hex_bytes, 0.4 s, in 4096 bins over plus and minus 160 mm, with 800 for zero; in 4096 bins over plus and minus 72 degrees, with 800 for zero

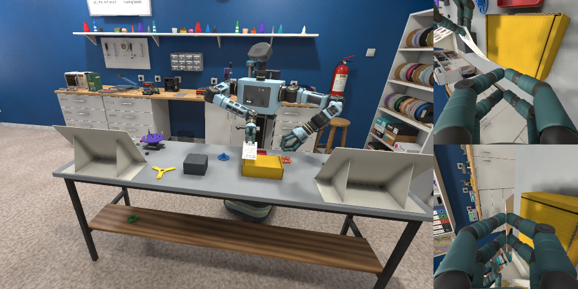R 196 472 1068, -14 41 -90, 6 91 41, 0, tips 19 -5 130, 19 6 130, -19 7 130, -19 -4 131. L 359 462 981, -70 71 3, 71 70 -2, 0, tips 19 5 130, 19 -9 130, -19 -10 130, -19 3 130. Base. Camera 637, 1 42 91, 100 -2 0

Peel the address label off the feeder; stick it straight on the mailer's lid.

5FC7FD8297F67FD7FAFFF8008008008008008008008008008008008007FF8037FE800800800FED800800800800800800800800800800800800800800800
